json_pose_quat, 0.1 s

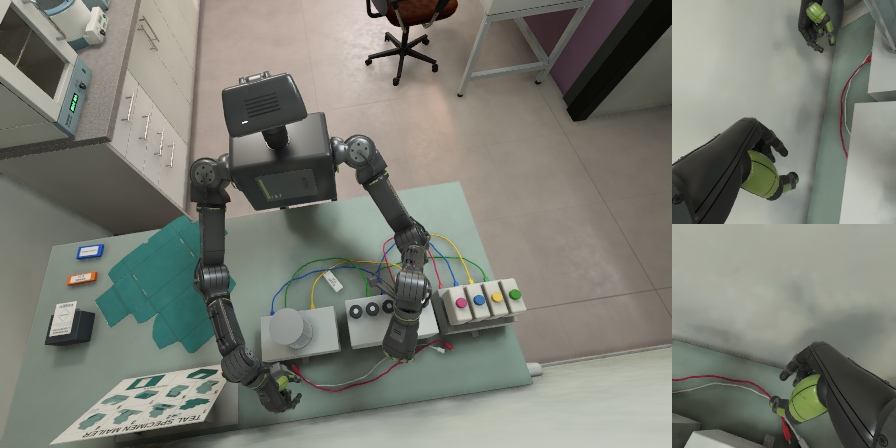R 646 -57 174, -13 51 -85, 98 -5 -18, 14, tips 15 27 125, 15 67 125, 6 43 74, -10 41 66, -21 39 60. L 583 245 283, 22 28 -94, -77 64 1, 14, tips 15 -26 125, 15 -68 126, 6 -43 74, -10 -40 66, -21 -39 60. Base. Camera 620 132 1175, -42 -1 -91, 14 99 -7
{"right": {"position": [0.646, -0.057, 0.174], "rotation": [0.241, -0.713, -0.646, -0.126], "gripper": 0.014, "thumb": [0.015, 0.027, 0.125], "index": [0.015, 0.067, 0.125], "middle": [0.006, 0.043, 0.074], "ring": [-0.010, 0.041, 0.066], "little": [-0.021, 0.039, 0.060]}, "left": {"position": [0.583, 0.245, 0.283], "rotation": [0.160, -0.415, 0.892, 0.082], "gripper": 0.014, "thumb": [0.015, -0.026, 0.125], "index": [0.015, -0.068, 0.126], "middle": [0.006, -0.043, 0.074], "ring": [-0.010, -0.040, 0.066], "little": [-0.021, -0.039, 0.060]}, "base": [0.000, 0.000, 0.000]}

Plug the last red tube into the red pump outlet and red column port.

{"right": {"position": [0.645, -0.061, 0.121], "rotation": [0.240, -0.714, -0.645, -0.127], "thumb": [0.016, 0.026, 0.125]}, "left": {"thumb": [0.015, -0.027, 0.125], "index": [0.015, -0.067, 0.126], "middle": [0.006, -0.044, 0.074], "ring": [-0.010, -0.040, 0.065]}}
